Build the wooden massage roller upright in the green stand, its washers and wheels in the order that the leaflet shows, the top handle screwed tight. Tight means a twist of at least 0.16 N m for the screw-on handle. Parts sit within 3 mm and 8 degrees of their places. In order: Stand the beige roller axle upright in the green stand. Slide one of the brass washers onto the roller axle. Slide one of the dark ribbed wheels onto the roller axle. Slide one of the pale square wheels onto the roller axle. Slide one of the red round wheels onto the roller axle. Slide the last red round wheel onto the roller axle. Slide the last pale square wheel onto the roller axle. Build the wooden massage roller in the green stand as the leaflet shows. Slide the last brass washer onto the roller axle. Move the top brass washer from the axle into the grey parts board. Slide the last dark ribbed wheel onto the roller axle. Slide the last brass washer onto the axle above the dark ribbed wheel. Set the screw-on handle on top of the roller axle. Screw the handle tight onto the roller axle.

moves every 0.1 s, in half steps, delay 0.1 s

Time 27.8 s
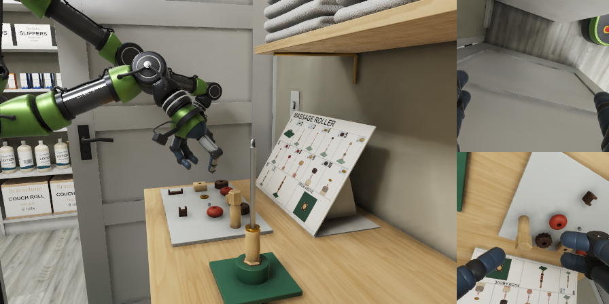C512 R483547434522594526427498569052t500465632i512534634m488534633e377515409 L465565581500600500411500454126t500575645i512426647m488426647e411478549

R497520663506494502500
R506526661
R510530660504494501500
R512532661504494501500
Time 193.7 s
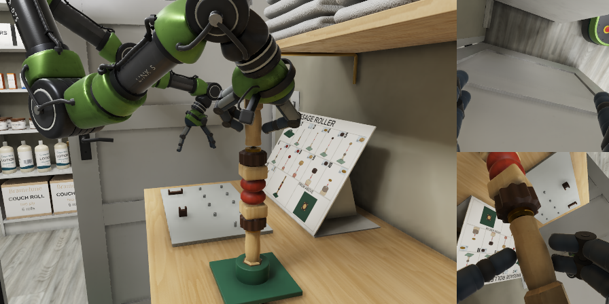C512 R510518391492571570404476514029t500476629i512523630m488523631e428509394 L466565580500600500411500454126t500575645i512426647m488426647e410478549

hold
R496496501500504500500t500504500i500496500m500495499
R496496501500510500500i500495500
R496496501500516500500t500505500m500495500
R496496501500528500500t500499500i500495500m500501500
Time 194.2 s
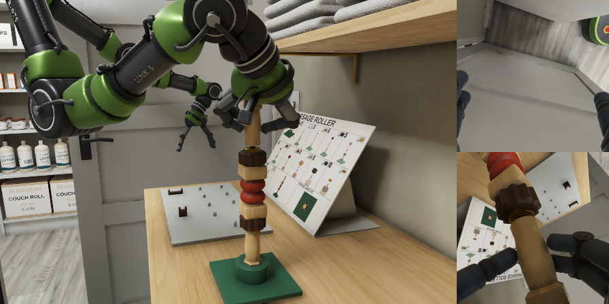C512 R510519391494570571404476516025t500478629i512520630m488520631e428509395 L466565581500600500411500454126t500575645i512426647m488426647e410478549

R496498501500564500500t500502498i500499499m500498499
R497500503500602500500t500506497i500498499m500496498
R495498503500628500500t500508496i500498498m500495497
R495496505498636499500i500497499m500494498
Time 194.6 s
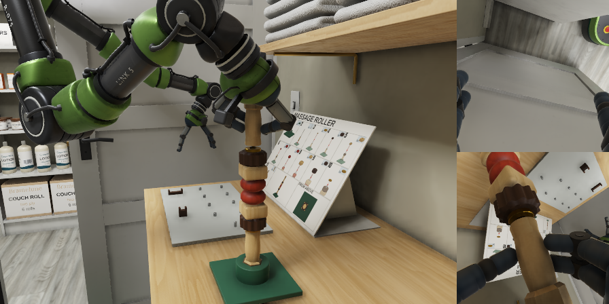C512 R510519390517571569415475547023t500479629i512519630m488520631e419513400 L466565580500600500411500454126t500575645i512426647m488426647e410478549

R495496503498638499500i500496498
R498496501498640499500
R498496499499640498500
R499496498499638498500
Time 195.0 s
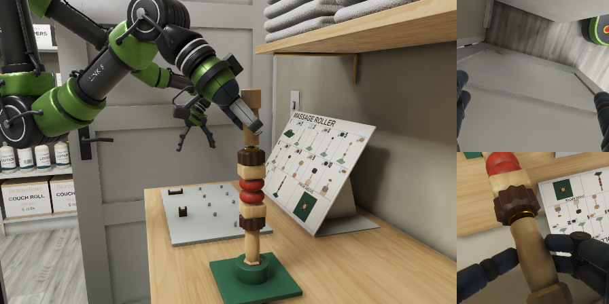C512 R511519390561571534477475594022t500480628i512519630m488520631e401516412 L465565581500600500411500454126t500575645i512426647m488426647e411478549

R499496498499628498500
R500496500498610499500
R499494502498572499500
hold
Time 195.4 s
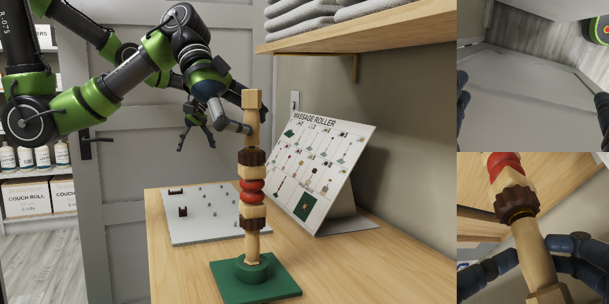C512 R511519389568571481549475584022t500480628i512519630m488519631e405516414 L466565581500600500411500454126t500575645i512426647m488426647e411478549

R496496501499512502500
hold
hold
hold
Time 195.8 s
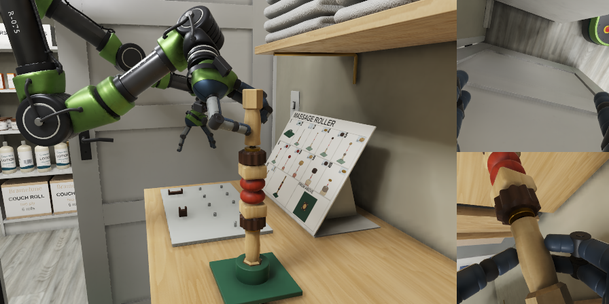C512 R511519388564571470561476575022t500480628i512519630m488519631e410516414 L466565581500600500411500454126t500575645i512426647m488426647e410479549

hold
R498496501500494500500t500503499i500498500m500497499
R498496501501480498500t500499500i500499500m500499500
R496496499501446498500t500498500i500501500m500501500
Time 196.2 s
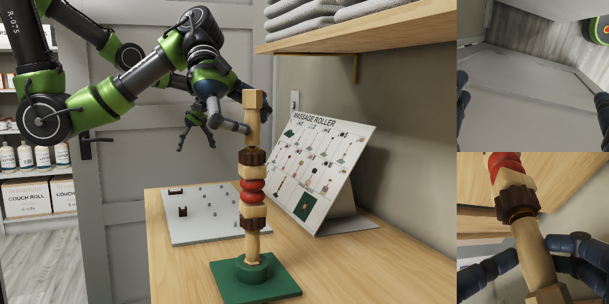C512 R511519389564571471561476576022t500480629i512519630m488519631e410516414 L466565581500600500411500454126t500575645i512426647m488426647e410478549

R496498499502408501500t500498500i500503500m500503500
R494500498502382501500
R494498498501368498500
R496498499501364496500
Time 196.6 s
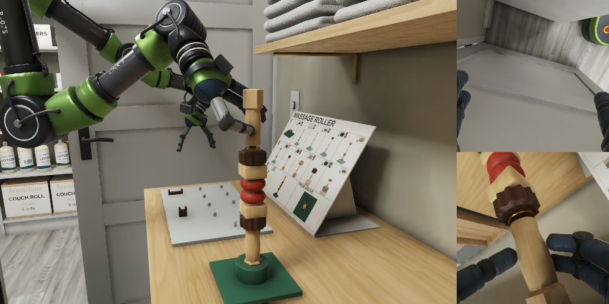C512 R512519390570572503522475594027t500477629i512521630m488522631e401516413 L466565581500600500411500454126t500575645i512426647m488426647e410479549

R499496498499362496500
R499494496499362496500
R499494496499362496500
R497494495501362496500
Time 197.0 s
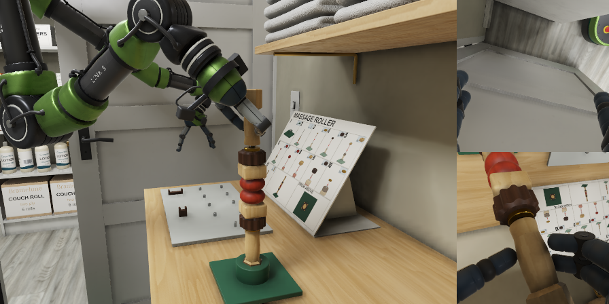C512 R511519391545571554445474580028t500477629i512522630m488523631e408516408 L465565581500600500411500454126t500575645i512426647m488426647e411478549

R495494496501370496500
R495494496501408496500
R496494499501452496500
R496496501i500501500
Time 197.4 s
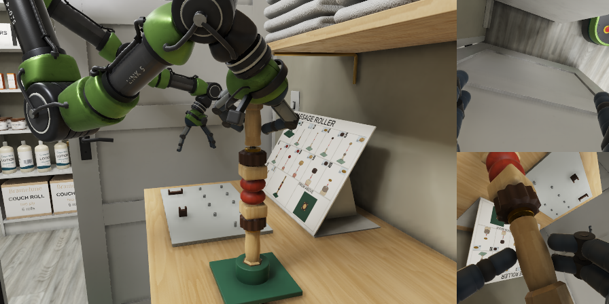C512 R510519391497571571405475520028t500477629i512522630m488523631e427510395 L466565580500600500411500454126t500575645i512426647m488426647e410478549

Rt500499500
hold
hold
hold
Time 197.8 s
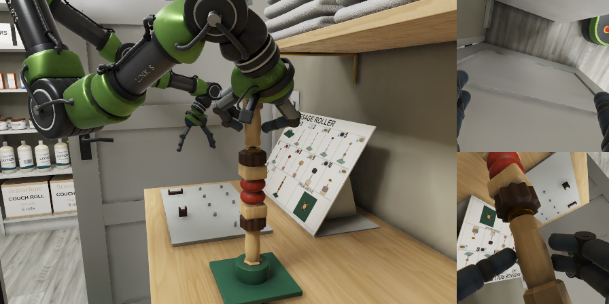C512 R510518391493570571404476514029t500476629i512523631m488523631e428509394 L466565581500600500411500454126t500575645i512426647m488426647e410479549

R498500499500504500500t500504500i500495500m500494499
R498500499500510500500
R496498501500518500500t500504500i500495500m500494499
R496498501499528502500t500499500i500498500m500500499
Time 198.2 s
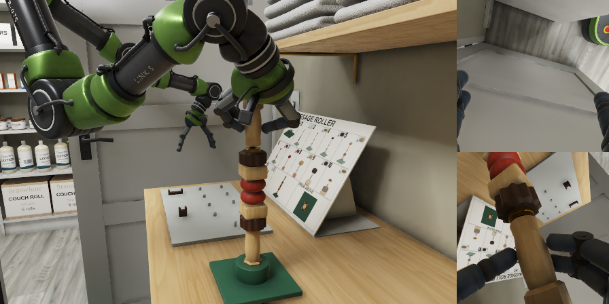C512 R510519391494570571404476516025t500478629i512520631m488520631e428509395 L466565580500600500411500454126t500575645i512426647m488426647e410478549

R496500501499564502500t500502499i500499499m500498499
R495500503499600502500t500506497i500497498m500496498
R495500503500628500500t500508496i500496498m500494498
R495498503498636499500
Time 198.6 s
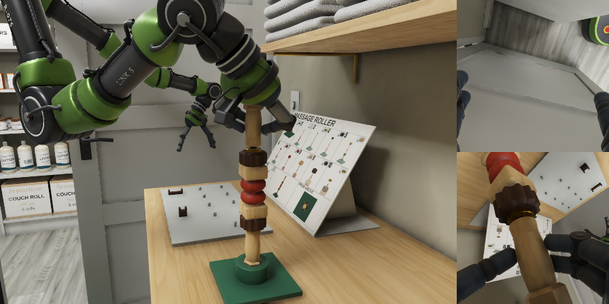C512 R511519391517571569415475547023t500478629i512519630m488519631e419513400 L466565580500600500411500454126t500575645i512426647m488426647e410478549

R495496503499638498500i500495498
R496496501498640499500t500506498
R498496499498640499500
R501496498498638499500
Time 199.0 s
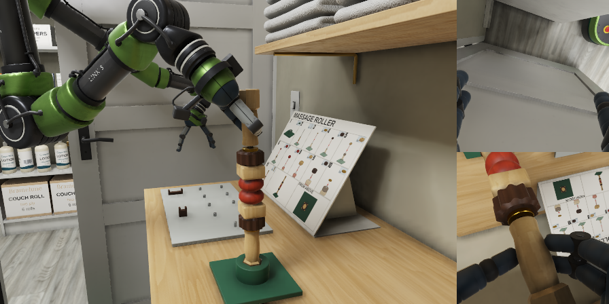C512 R511519390561571534477475594021t500480628i512519630m488518630e401516412 L465565581500600500411500454126t500575645i512426647m488426647e411478549

R501496498499628498500
R500496500499610498500
R498496501498572499500
hold
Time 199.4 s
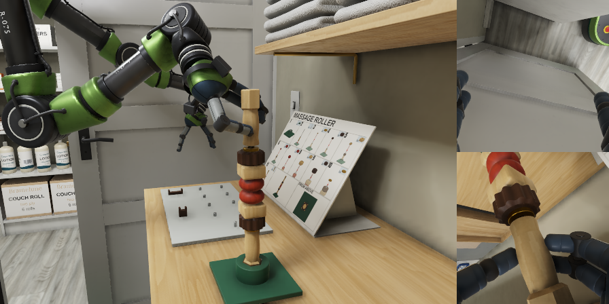C512 R511519388568570481549475584021t500480629i512519630m488518631e405516414 L466565581500600500411500454126t500575645i512426647m488426647e411478549

hold
hold
hold
hold
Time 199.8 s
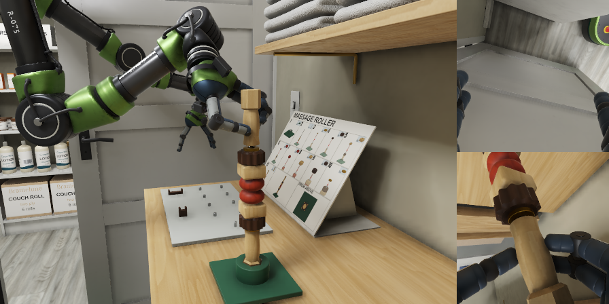C512 R511519388564571471561476575021t500480629i512519630m488517631e409516414 L466565581500600500411500454126t500575645i512426647m488426647e410479549

hold
R498494501
R498494501
hold
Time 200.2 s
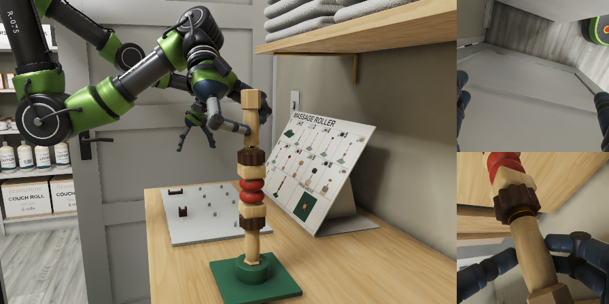C512 R511519389564571471561476575021t500480629i512519630m488517631e410516414 L466565581500600500411500454126t500575645i512426647m488426647e410478549

hold
hold
R496494501500494500500t500503499i500497499m500498499
R496494501500482500500t500500499i500499500m500499500
R496496501500446500500t500498500i500501500m500502500
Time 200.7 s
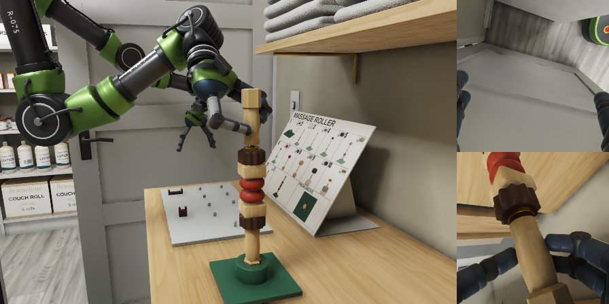C512 R511519389565571472560476577022t500479629i512519630m488518631e410516414 L466565581500600500411500454126t500575645i512426647m488426647e410479549

R496498499502410501500t500497500i500503500m500503500
R494500498502382501500
R494500498501368498500m500502500
R496498499501364496500
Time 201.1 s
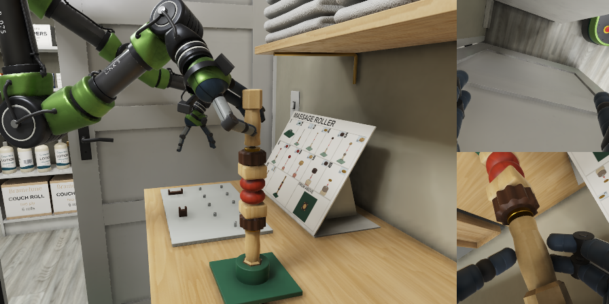C512 R512519390569572510512475596028t500476629i512521631m488520631e402516413 L465565581500600500411500454126t500575645i512426647m488426647e410479549

R499496498499362496500
R499496496500362494500
R499496496500362494500
R497496495501362496500t500501500m500501500
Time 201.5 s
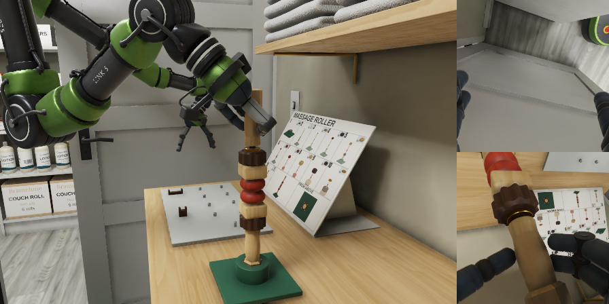C512 R511519391540571558437475574028t500476629i512522631m488521631e408516408 L465565581500600500411500454126t500575645i512426647m488426647e411478549

R495494495501370496500i500501500m500502500
R495492496501408498500
R494494498501452498500
hold
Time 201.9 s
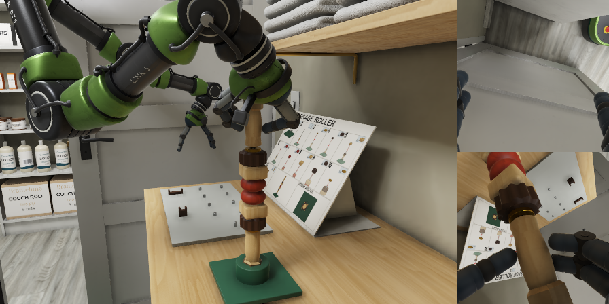C512 R510518391495570571405476517029t500477629i512523631m488522631e427510395 L466565580500600500411500454126t500575645i512426647m488426647e410478549

Rt500499500
hold
hold
hold
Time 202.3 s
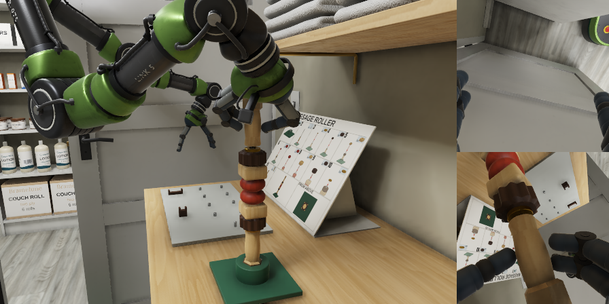C512 R509518391492570571404476514030t500476629i512523631m488523631e428509394 L465565581500600500411500454126t500575645i512426647m488426647e410479549

R498500499
R498500499
hold
hold
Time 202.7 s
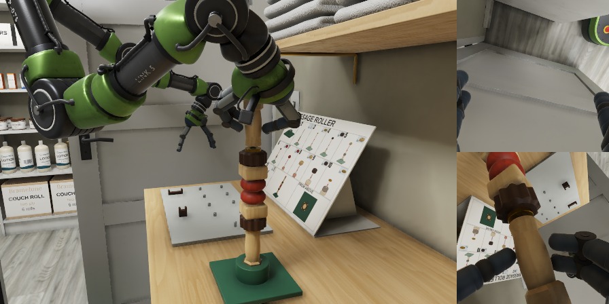C512 R510519391492570571404476514030t500476629i512523631m488523631e428509394 L466565580500600500411500454126t500575645i512426647m488426647e410478549

hold
R496498501500504500500t500505500i500495500m500494499
R496498501500510500500
R496498501500516500500i500495500
R496498501500528500500t500501500i500499500m500499500
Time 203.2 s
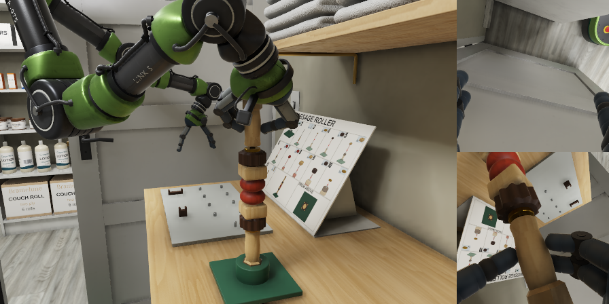C512 R510519391495570571405476517024t500478630i512519631m488520631e428509395 L466565581500600500411500454126t500575645i512426647m488426647e410478549

R496500501500564500500t500503498i500499499m500498499
R495500503500602500500t500506497i500497498m500496498
R495500503500628500500t500508496i500495497m500494497
R495498503500636500500t500506497m500495498
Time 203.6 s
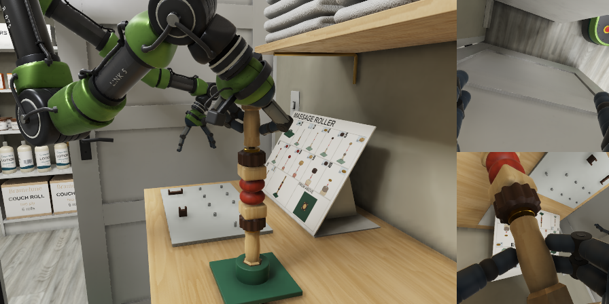C512 R510519391524571567420475555022t500480629i512519630m488518630e418513400 L466565580500600500411500454126t500575645i512426647m488426647e410478549

R495496503498638499500t500506497i500494498
R498496501498640499500
R498496499498640499500
R501496498499638498500
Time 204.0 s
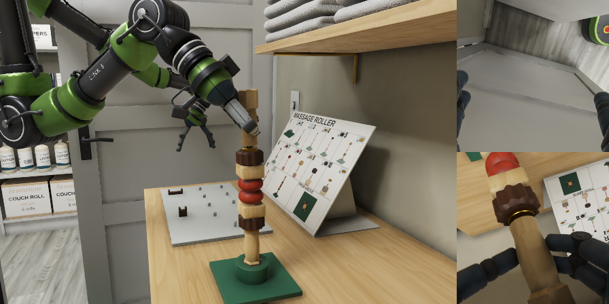C512 R511519390564571527487475596021t500480628i512519630m488518630e401516412 L465565581500600500411500454126t500575645i512426647m488426647e411478549

R501496498499628498500
R500496500498610499500
R498496501498572499500
R498496501
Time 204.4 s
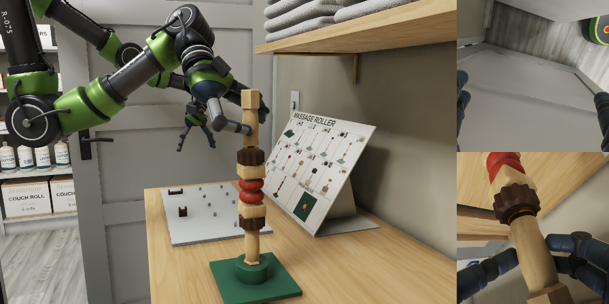C512 R511519389567570477554475580021t500480628i512519630m488518630e405516414 L466565581500600500411500454126t500575645i512426647m488426647e411478549

R496496501499512502500
hold
hold
hold
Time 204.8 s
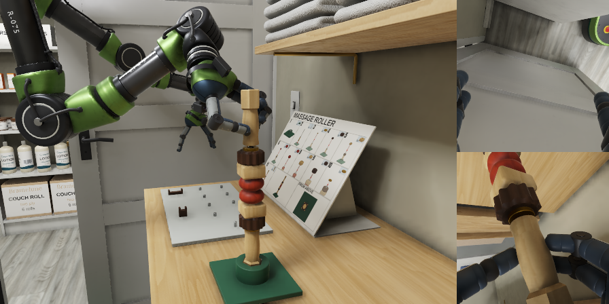C512 R511519388564571470562476575021t500480628i512519630m488518630e409516414 L466565581500600500411500454126t500575645i512426647m488426647e410479549

hold
hold
R498494501
hold
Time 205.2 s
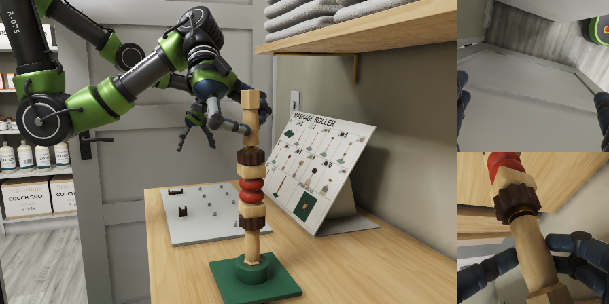C512 R511519389564571470562476575021t500480628i512519630m488518630e410516414 L466565581500600500411500454126t500575645i512426647m488426647e410478549

hold
R496494499501494498500t500503499i500497499m500498499
R496494499501480498500t500500499i500499500m500499500
R496496499500446500500t500498500i500501500m500502500
R496498501502408501500t500497500i500503500m500503500
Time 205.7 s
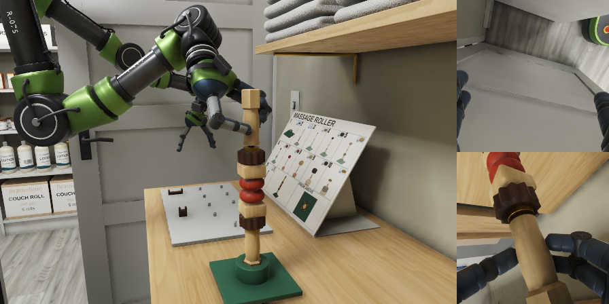C512 R512518389566570475556475579023t500479629i512520631m488518631e409516414 L466565581500600500411500454126t500575645i512426647m488426647e410479549

R494500500502382501500
R494498500501368498500
R496498499499364498500
R499496498499362496500
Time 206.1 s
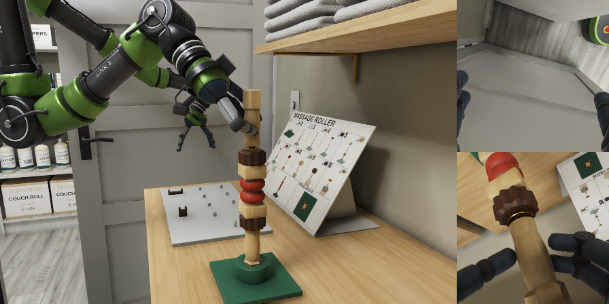C512 R511519390565572524492474596028t500476629i512522631m488521631e400517413 L465565581500600500411500454126t500575645i512426647m488426647e410478549

R499496496499362496500
R499494496501362496500
R497494495501362496500
R495494495501370496500m500502500
